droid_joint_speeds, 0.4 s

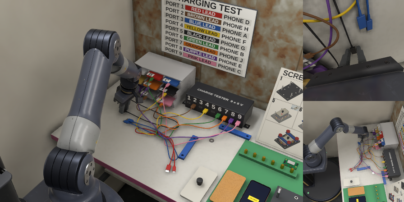R joints -18 59 71 19 46 -81, 570 225 13, 1 25 -97, -100 5 1, 22. Torso joints 505. Base. Camera -325 -537 980, 65 44 -62, 55 -83 -2

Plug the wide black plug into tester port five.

[0.01, 0.00, 0.02, 0.02, -0.02, -0.03, 1.00, 0.000, 0.000, 0.000, 0.000]
